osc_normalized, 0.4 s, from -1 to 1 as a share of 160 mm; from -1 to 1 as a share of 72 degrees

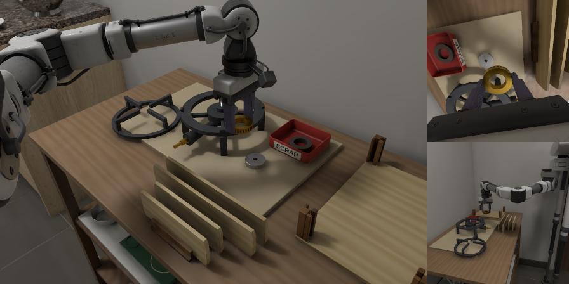R 738 80 905, -1 0 -100, -100 -4 1, 53. Base. Camera 242 -353 1329, 56 59 -59, 70 -71 -5

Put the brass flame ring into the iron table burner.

[0.286, 0.454, -0.003, 0.000, 0.000, 0.000, 0.22, 0.000, 0.000, 0.000]
